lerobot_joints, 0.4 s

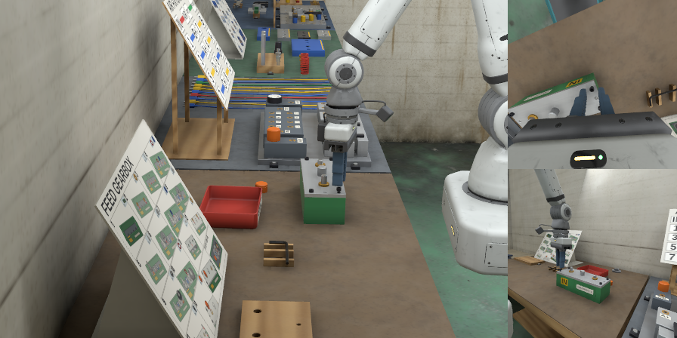R joints -6 11 138 0 31 -164, 395 34 100, 0 0 -100, 17 98 0, 22. Torso joints 525. Base. Camera 408 1660 672, 9 -94 -33, -99 -10 1
{"j1.pos": -5.9, "j2.pos": 11.1, "j3.pos": 137.8, "j4.pos": -0.4, "j5.pos": 31.3, "j6.pos": -163.8, "grip.pos": 20, "t1.pos": 524.6, "forward.pos": 0.0, "left.pos": 0.0, "turn_left.pos": 0.0}

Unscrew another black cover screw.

{"j1.pos": -5.9, "j2.pos": 10.6, "j3.pos": 136.5, "j4.pos": -0.1, "j5.pos": 33.1, "j6.pos": -125.5, "grip.pos": 20, "t1.pos": 524.6, "forward.pos": -0.2, "left.pos": 0.0, "turn_left.pos": 0.0}
